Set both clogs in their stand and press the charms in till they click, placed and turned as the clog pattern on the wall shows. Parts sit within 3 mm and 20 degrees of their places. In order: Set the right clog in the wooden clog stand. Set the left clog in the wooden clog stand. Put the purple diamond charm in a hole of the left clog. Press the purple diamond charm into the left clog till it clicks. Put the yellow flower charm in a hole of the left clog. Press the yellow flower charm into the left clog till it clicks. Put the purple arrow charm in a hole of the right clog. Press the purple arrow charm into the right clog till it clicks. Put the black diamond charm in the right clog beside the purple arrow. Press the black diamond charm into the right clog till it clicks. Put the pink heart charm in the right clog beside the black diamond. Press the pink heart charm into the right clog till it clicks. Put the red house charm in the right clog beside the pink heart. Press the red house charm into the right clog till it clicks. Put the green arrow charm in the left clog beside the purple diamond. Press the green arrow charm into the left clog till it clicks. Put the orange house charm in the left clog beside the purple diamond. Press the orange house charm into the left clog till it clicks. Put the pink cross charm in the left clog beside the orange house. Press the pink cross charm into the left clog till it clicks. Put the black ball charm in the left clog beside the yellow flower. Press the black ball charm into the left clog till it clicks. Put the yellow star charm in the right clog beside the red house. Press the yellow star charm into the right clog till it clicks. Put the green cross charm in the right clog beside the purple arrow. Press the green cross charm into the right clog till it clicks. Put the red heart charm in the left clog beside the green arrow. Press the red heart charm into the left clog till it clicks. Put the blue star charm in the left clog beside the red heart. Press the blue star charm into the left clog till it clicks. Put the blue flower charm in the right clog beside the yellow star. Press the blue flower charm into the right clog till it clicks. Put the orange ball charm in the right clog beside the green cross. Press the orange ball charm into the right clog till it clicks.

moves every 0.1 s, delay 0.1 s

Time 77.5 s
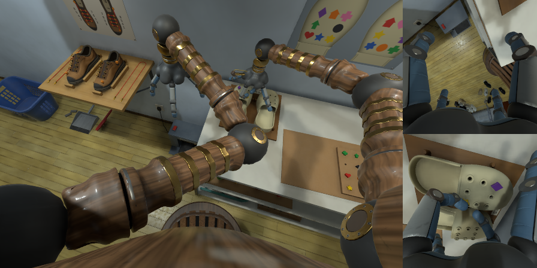C561 R567689417499600500576501565022t500481659i644500659m500522663r356500659e622592332 L474649384500600500600500496195t500610679i610500679m500390679r390500679e530605300

R500488498t500485511
R504481492501497499500t500486508m500502500e509488498
R513477485501493499500t500494503e518485492
R526480476500489500500t500505496e528488482
R535489469500486500500t500509494e533493474
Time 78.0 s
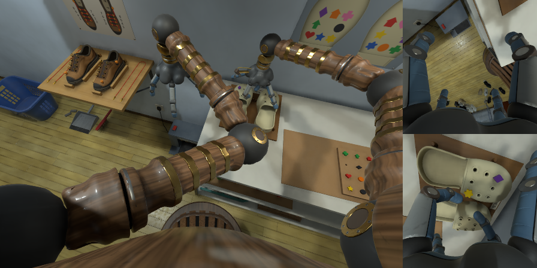C561 R572681412500600501572499570041t500465669i644500659m500526663r356500659e627587328 L474649383500600500600500496195t500610679i610500679m500390679r390500679e530605299

R540496467500485500500e534496470
R541501466499485500500e532498468
R540502466499486500500e530498467
R540501466499486500500e527496468
R540501466499485500500e526496466
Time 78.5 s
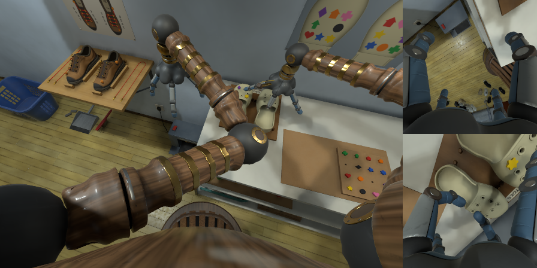C561 R593681395500600501549499587033t500474663i644500659m500526663r356500659e646584311 L474649383500600500600500496195t500610679i610500679m500390679r390500679e529605299

R541501466499485500500e524496465
R541502466499485499500e522496464
R540501466499486499500e520495464
R540502466499486500500e518494465
R540502466499485500500e517494463
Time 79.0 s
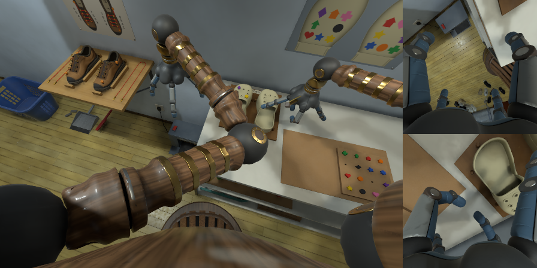C561 R616682377500600500523500597033t500474663i644500659m500526663r356500659e660581290 L474649384500600500600500496195t500610679i610500679m500390679r390500679e529605300

R540503466500485500500e515495462
R540504466500486500500e513495462
R540505466499486499500e511494464
R539505466499485499500e509495465
R539506467500485500500e507496467
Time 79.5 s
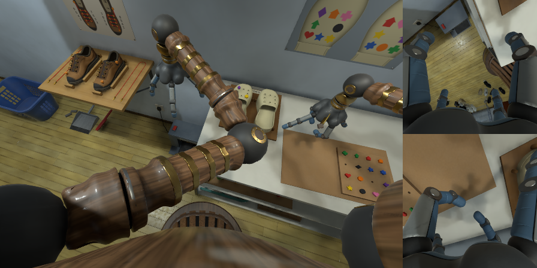C561 R638685359500600500494500600033t500474663i644500659m500526663r356500659e669577268 L474649384500600500600500496195t500610679i610500679m500390679r390500679e529605300

R540507466500486500500e506495466
R540507467500486499500
R540507466499485499500
R539507467500485500500
R539507466500486500500e501497472
